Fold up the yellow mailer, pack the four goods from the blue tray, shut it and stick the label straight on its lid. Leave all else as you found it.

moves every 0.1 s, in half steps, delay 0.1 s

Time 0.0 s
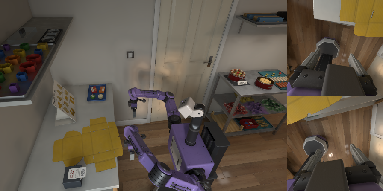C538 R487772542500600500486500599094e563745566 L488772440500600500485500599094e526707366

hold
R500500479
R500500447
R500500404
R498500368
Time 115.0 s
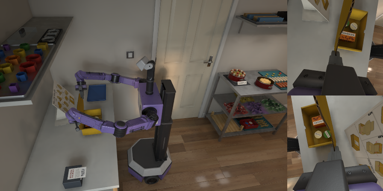C538 R367766579505588454401500489002e437742639 L381766502489588546597501523002e468732458

R529500495498576501500e530508591 L525502516500424500500
R534500491498590501500e531498581 L528502521502410499500
R537500484500604500500e530484563 L529502527502396499500
R538500477500612500500e524468539 L528502535502388499500
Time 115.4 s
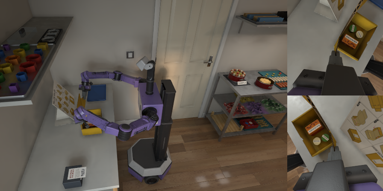C538 R371767579486588455404499528002e441744653 L385766503471588538581501559002e477729449

R535500469500616500500e510454506 L522502540502382499500
R531500465500616500500e501440477 L515502544502382499500
R522500461498612501500e490436449 L508502544502388499500
R515500462498604501500e486434430 L502502540502396499500
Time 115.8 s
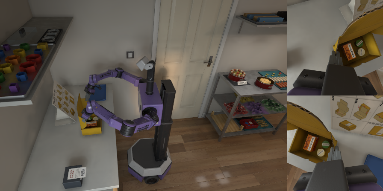C538 R378767575462588473442500582002e444737657 L389766510454588512526501596002e481718452

R507500467501586502500e487446427 L497502531502414499500
R502500474501564502500 L495502523502434499500
R498500485501540502500 L495502512500460500500
L496502505
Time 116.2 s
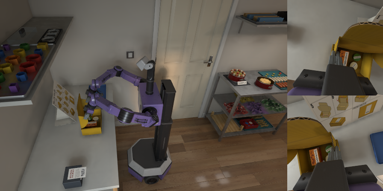C538 R380767569453588496492500600002e442728646 L390766516454588488474500597002e477706467

hold
hold
hold
R493498513500466500510 L498500483500534500510
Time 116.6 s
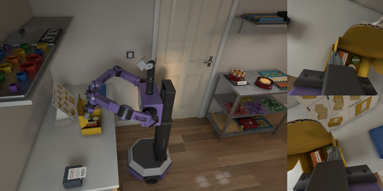C538 R380767568453588500500500600002e442726643 L389766517455588484466500594002e476705470

R490496524501432502524e509544566 L499498469500570500524e524552411
R484488534501402502500e513562582 L497490458500600500500e532576389
R483478539503388501508e514560570 L497478454499612498508e532584397
R487454551504388495500e513540548 L504452445497612495500e526570424
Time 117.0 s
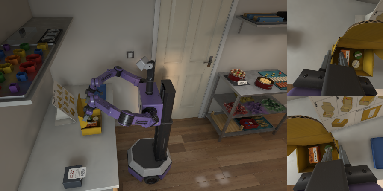C538 R378766572456588482462500593034e443734654 L389766512453588502505500600035e480715455

R490436560504390495506e508522527 L510434440497610495506e521554447
R483442560488392507500e509536529 L505442438509608511500e523566446
R472468552465392519504e510566535 L490466441526608531504
R452508541443398525500e499592519 L469506444547602543500
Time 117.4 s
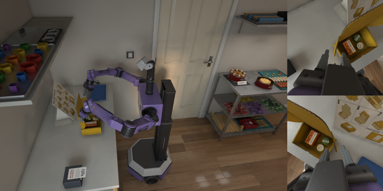C538 R376757581475587458415501552044e445741660 L390757503462587531563499578044e484726446

R438538525432406522506 L451536452556594544506
R439554502433424512500 L444554476557576537500
R451558477441440505500 L445556503554560527500
R464554460450450500504 L452552524547550520504
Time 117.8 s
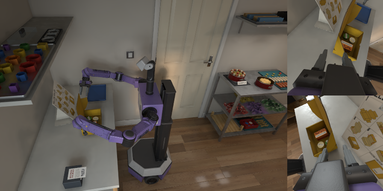C538 R368760585496567426400501507050e443751657 L384760496471567568592499540050e481739443

R490540449464466501500 L471538543535534513500
R515524441479482500500 L492522559
R533510436 L508508573
R543500433 L518498582501502502500
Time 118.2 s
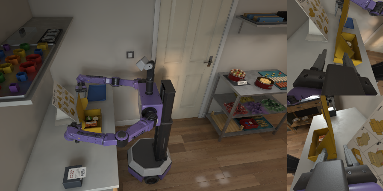C538 R364768577514548413401499483054e438756643 L378768502484548586598501518054e471748451

R539498421e504522503 L510498588
R529500408e498516483 L498498595
R520500411e493508472 L489500588
R513500429500500500486e494504473 L488502573500500500486
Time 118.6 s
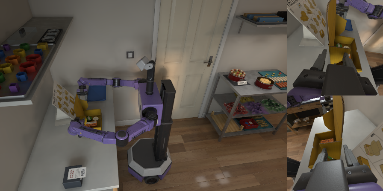C538 R371768565515547413401499483054e438760644 L379768516484547587599502517054e470747452

R510500451 L489502547
R502500474500500500460 L493500520500498500460
R502500478 L495502516
R500500479 L495508516
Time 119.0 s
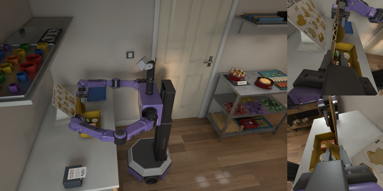C538 R371768558514547413401499484014e438760641 L377767523483545588598502518015e468747454

R510502481499498507500 L501506518493502504500
R521502484497500515500 L513506520492500514500
R539506488493500533500 L531510524490498531500
R551510490490500549500 L545514528487498546500e554514445
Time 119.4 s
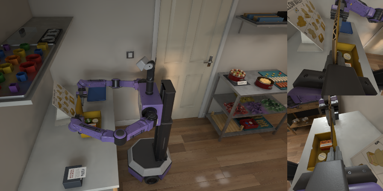C538 R372768557512547413402494483005e439762645 L378767523482545588598507516013e470748452

R561516491488500561500 L555520529485498559500
R567524493486500570500 L558528530483498569500
R567532493487498571500e562548587 L558536530482498571500
R565536494487498571500e562538580 L555540529484498570500
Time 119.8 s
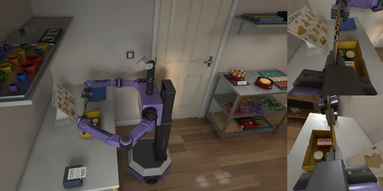C538 R379770559498544410408464485005e445768657 L386769524469542585592536516014e480751443

R557538491489498563500e553526562 L547540527486496561500
R548534487491498553500e545528544 L534534525487496551500
R533526486494498535500 L521524521491496533500
R523516483 L508514518494496517500
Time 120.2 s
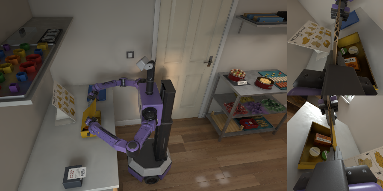C538 R387775560483534408428431488005e455773669 L395775526454533583572569512013e491757437

hold
hold
hold
R504502491 L498502508500498500510
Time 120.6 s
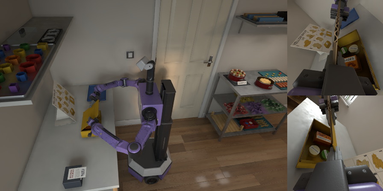C538 R389777561480532407434426488005e457775671 L396776527452531582566574511013e493758436

R501500497 L501500497500500500509
R498500501 L500506484498498501500
L495508471496494500500
R498502501500502500500 L493506472
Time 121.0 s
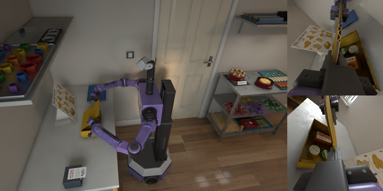C538 R389776561481532407434426488005e457774671 L397776526453530583566575511023e494759436

R499502503500502500523 L497502481497494499477
R500508504498500501500
R502510508 L499502494
R501510522e514494517
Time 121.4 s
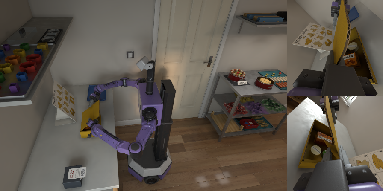C538 R389777561480532407434426488028e457774671 L396777523451532581565575510012e495758435

R499506539e519486526
R493506557
R491498562504502498512
R496466539523508487500 L501504497503498505500
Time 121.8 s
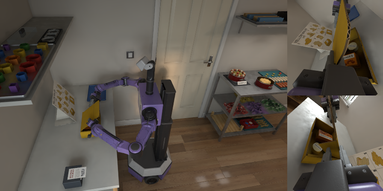C538 R389778566480532407434425488028e460773674 L396777523451532581566575510012e495757435

R507428512548518476515 L506508499501500511500
R514398488572528465500 L509514500501500518500
R520390475584534458512 L511516499502500520500
R527408458590538457500 L509512500502500515500
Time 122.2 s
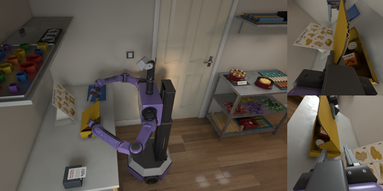C538 R391767569479558421423441476066e453754672 L397778523449530580560579509012e497759434

R534434438593540458511
R545470411593540458500e436344302
R550496392590538460506e461366272
R548510396577532466500e488398276
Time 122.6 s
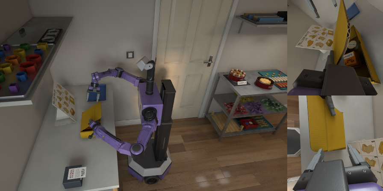C538 R395758561485590459408473472078e443734652 L398779523447528580557582509012e498760434

R541512413561524473500e509434305
R526506447537516484500e513466371
R513504474518508492500
hold
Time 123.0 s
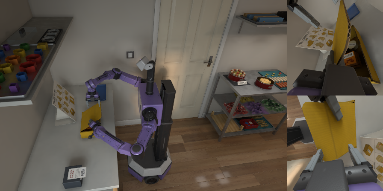C538 R403759545500600499402500483084e442720617 L398779523447527580556582509012e498760434

hold
hold
R501500497
R498512496500494500500
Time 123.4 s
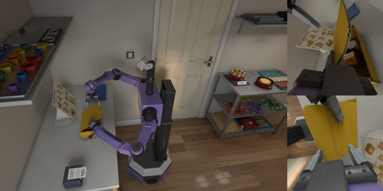C538 R403759545500600500401500483084e442720617 L398779523447528580556582509012e498760434

R496532493500488500500 L498500501504500498500
R496542493500484500500
R503538496
R506532499
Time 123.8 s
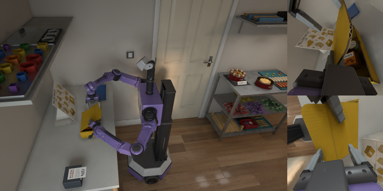C538 R402763544500600500402500478084e441722616 L398779523447528580557582509012e498760434

R508530502
R508534502 L500496500
R505538502e491522512
R502542499501500502497
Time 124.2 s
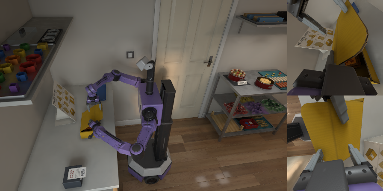C538 R404768544501600500403501476084e440724618 L398780523447529580557582508012e498760434

R497542499
R495540498498500505494
R492538498498500508500
R490534499495500516486
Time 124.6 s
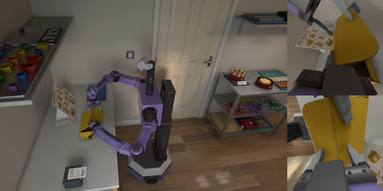C538 R404774544501600501403501476076e439727619 L397780523447529580557582508012e498760434

R487526498493502529500
R486524499490502540488e495512544 L502496504
R485524497488500545500 L502496504503500501500
R489524497489500543492 L501498502502498504500
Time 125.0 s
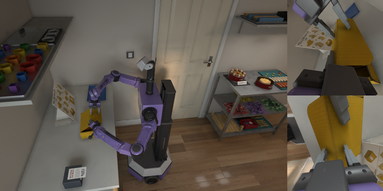C538 R402777543487599497404487476054e439728623 L398780523447528580557582509012e498760434

R490522499489500538500 L502498504502500504500
R495522498492500532495 L504502503501500506500
R497526499494500526500 L506504503500500509500
R503530501495500521495 L506508503499500514500
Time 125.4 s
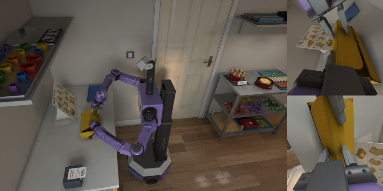C538 R401779543464593491410463478044e439729630 L398780523446527580554584508012e498760434

R504534503496500514500 L508512502498500517500
R505538502498500505493 L509514504497500520500
R504542503e494522501 L509516504496500523500
R503538501 L506512503496500518500
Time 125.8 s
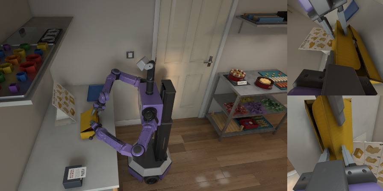C538 R401783543454588489415452478041e439729632 L399783523444523579545589506012e500763434

R500532500501500497500
hold
hold
hold
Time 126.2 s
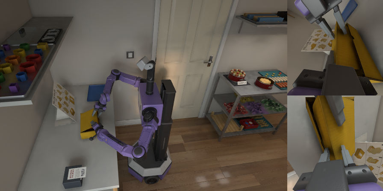C538 R402785543453587489415451478040e438730633 L400785523442520579538593504012e502766434

L496502502505490504513
L496508493505484509500
L506516460504484507500
R496506497499502498516 L517510420
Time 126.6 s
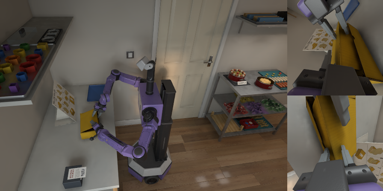C538 R402787543454588489415453478040e438731632 L400786523438517576534594507025e504767434

R499498494499502498500 L529506383
R502492487501500493524 L534500371500500500500
R510494490505498479500 L525478383500506500500
R517500498508498466508 L513454399500514500504e533450489
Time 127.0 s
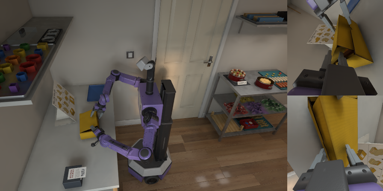C538 R402787542455589489414454478066e438731631 L403787507435516574533594509025e514765431

R521508505512500455500 L502434408500518500500e508456493
R522516506513500449504 L496424411500520500504e500466496
R521520505512500452500 L498432421500518500500e494476497
R518524504511500457500 L499444436500516500500e491490500
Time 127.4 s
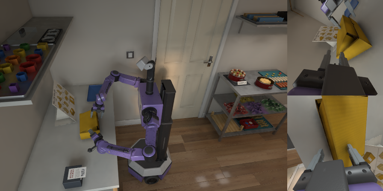C538 R405788543480598495405479475078e437732626 L404776489443516580534594505030e518757430

R513526502508500468500 L501466461
R508526502505500477500
R505526502504500486500
R503522501
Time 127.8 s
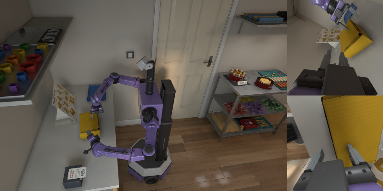C538 R407791543497600499403497475078e437734622 L405770483447516583534594503030e517756430

R501516502501500497500
R501506502499500498490 L500500500
R501474502e501492497
R501442502502500499485e507474496
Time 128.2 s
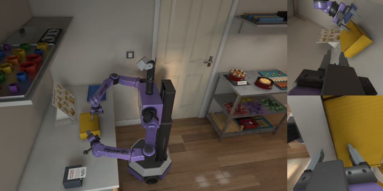C538 R407794543500600500403500475075e437735622 L405770483447516583534594503030e517756430

R500414500e511462494
R500410500e511458491 L500498500
R500436500
R500466500
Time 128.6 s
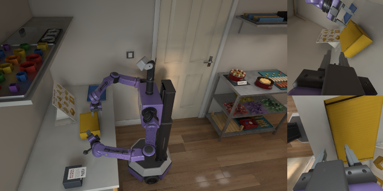C538 R407781543500600500403500475060e438729621 L405770482447516583534594503030e517756430

hold
hold
hold
R495498498498508501497 L493500495509488484500
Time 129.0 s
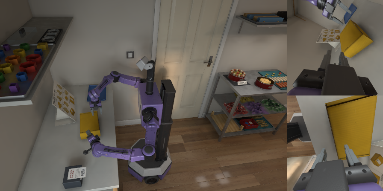C538 R407779543500600500403500475060e438728620 L404770482447516583534594503030e517756430

R486498496496516502500 L483502489520476466500
R478496494496526505500 L473504481534460445500
R475496491496534505493 L469504474545448432500
R469494490496542505500 L472502463553438427500
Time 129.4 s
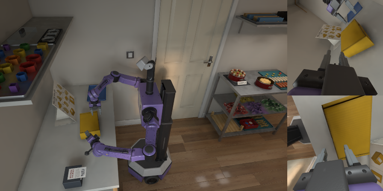C538 R405778542499600499402499482057e439728620 L402771481441518579548586516030e518756430

R465494490494548506495e503494485 L478498455562432429500
R460494490493552508500e503496485 L483494445568428437500
R460494490493554508496 L489492440574428448500
R459494488493554508500 L497490433580428458500
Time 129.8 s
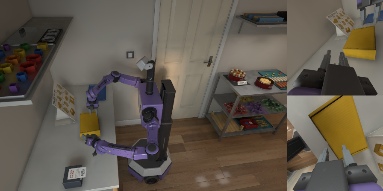C538 R400777541496600497400496508045e439727618 L398771474423523560562550561030e523752429

R459492488492554507497 L505488426585426467500
R459492488492554507500 L511486421589428476500
R459494488489554506497 L517486420591430486500
R457494489489554506500e504500477 L524488416594432496500
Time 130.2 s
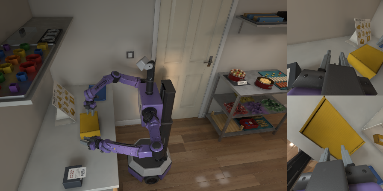C538 R393776539491599495408493539038e440725614 L398769462408519533534501594030e531746430

R457492489489554506500e504502477 L529492411596432504500
R459492488489554506500e504504477 L534496408598436512500
R459494488488552507497 L538500408597438519500
R459494488487552505500 L544504407597440526500
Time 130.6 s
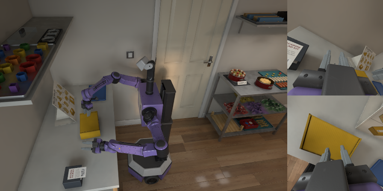C538 R386775537486599493425494566035e441725610 L402767448401510503498449586030e538745431

R459494488487550505500 L548508409595440532500
R463494491489546504500 L552512407593442536500e514502504
R469494490491540505500 L554518411590444539500
R476496493493532504500 L549520423577450535500
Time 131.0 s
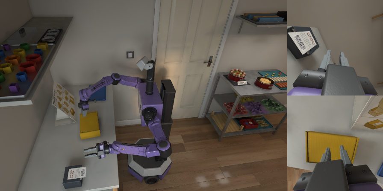C538 R379774535480598491450498587032e442726604 L411769430405500468488407536030e542746432

R481496495495524503500 L541518438562460530500
R487498498496516502500 L526512460538474520500
hold
hold
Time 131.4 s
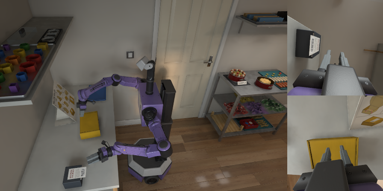C538 R376774534478597492462499593032e443726602 L417771421414500449499400503030e543746432

hold
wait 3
L499498503
hold
hold
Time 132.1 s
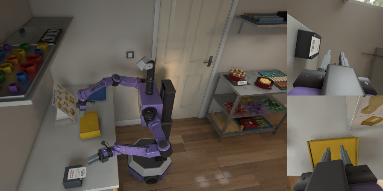C538 R375774534478597492463500593032e443726601 L417772420415500447500400500030e542747432

hold
L498524496
L497552490
L495580487
